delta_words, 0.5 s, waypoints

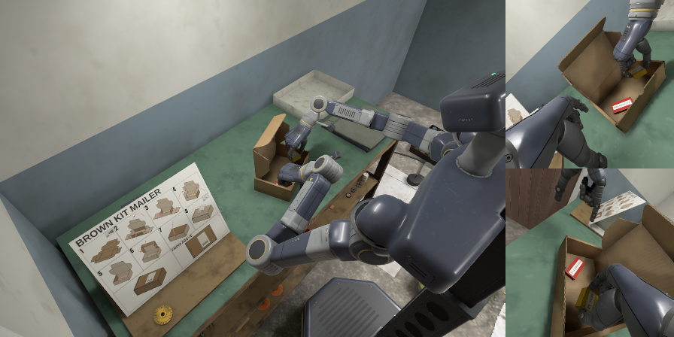R 169 922 912, 0 100 0, -82 0 -58, 22, tips 15 21 124, 15 70 125, 7 45 62, -10 43 55, -22 42 51. L 126 859 700, -6 100 6, 71 9 -69, 60, tips 15 3 124, 15 -100 125, 7 -43 74, -10 -40 66, -21 -39 60. Base. Camera 1840, -1 74 67, 100 1 0

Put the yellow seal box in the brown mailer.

R left 1 down 61 near 1 tipaway 0 close 15t501512498i502488498m500500500r499500500l500500500 L left 88 down 8 near 85 tipaway 1 ccw 14 tipleft 1 close 33t501480482i502525483m500500500r500500500l500500500 B500500500
